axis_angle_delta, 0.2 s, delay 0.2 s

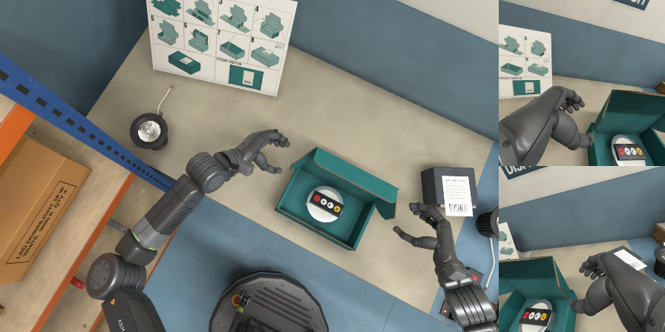R 543 -74 936, 19 72 -66, 97 -24 2, 56, tips 15 11 124, 22 83 125, 4 82 126, -13 83 122, -28 85 109. L 551 276 938, 17 -73 -66, -98 -21 -2, 56, tips 15 -11 124, 21 -82 126, 4 -82 125, -13 -83 121, -28 -85 109. Base. Camera 318 263 1762, 21 9 -97, 44 -90 1

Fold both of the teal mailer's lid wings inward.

right position: 4.5 0.3 -0.5; rotation: -0.76 0.16 0.63 4.1; gripper: 5.7; thumb: 0.0 0.0 0.0; index: 0.0 0.0 0.0; middle: 0.0 0.0 0.0; ring: 0.0 0.0 0.0; little: 0.0 0.1 0.0
left position: 4.5 -0.6 -0.4; rotation: 0.76 0.23 -0.61 4.1; gripper: 5.8; thumb: 0.0 0.0 0.0; index: 0.0 -0.1 0.0; middle: 0.0 0.0 0.0; ring: 0.0 0.0 0.0; little: 0.0 0.0 0.0
base: 0.0 0.0 0.0
